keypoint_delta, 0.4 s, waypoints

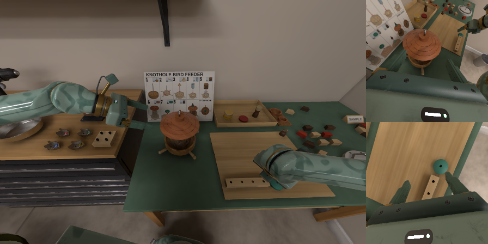R 327 456 202, 41 87 29, 56 1 -83, 89. L -132 292 332, 77 56 29, 34 2 -94, 100. Base. Camera 553, 0 70 72, 100 0 0

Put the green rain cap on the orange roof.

R522531495541504477480502448 L500500500 B500500500
